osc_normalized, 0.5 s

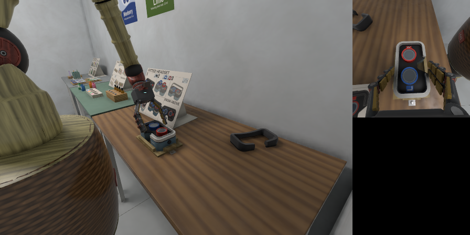R 396 207 77, 10 -57 -81, -97 -23 4, 98. Camera 236 -450 407, 35 85 -41, 91 -40 -6

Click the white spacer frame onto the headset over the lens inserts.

[0.002, 0.000, 0.075, 0.000, 0.000, 0.000, -0.84]
